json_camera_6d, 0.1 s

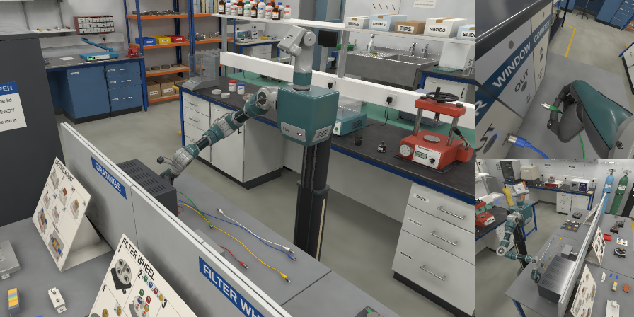R -361 165 1770, -21 98 7, -58 -18 79, 0, tips 18 35 106, 19 56 107, 7 45 62, -10 43 55, -22 42 50. Base. Camera 946, 1 -91 -42
{"arm": {"position": [-0.361, 0.165, 1.770], "rotation": [-0.787, -0.126, -0.605, -0.581, -0.180, 0.794], "gripper": 0.000, "thumb": [0.018, 0.035, 0.106], "index": [0.019, 0.056, 0.107], "middle": [0.007, 0.045, 0.062], "ring": [-0.010, 0.043, 0.055], "little": [-0.022, 0.042, 0.050]}, "base": [0.000, 0.000, 0.000]}

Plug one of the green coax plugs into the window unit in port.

{"arm": {"position": [-0.365, 0.167, 1.768], "rotation": [-0.786, -0.121, -0.606, -0.583, -0.177, 0.793], "gripper": 0.000, "thumb": [0.019, 0.046, 0.100], "index": [0.021, 0.046, 0.101], "middle": [0.007, 0.045, 0.063], "ring": [-0.010, 0.044, 0.055], "little": [-0.021, 0.042, 0.051]}, "base": [0.000, 0.000, 0.000]}
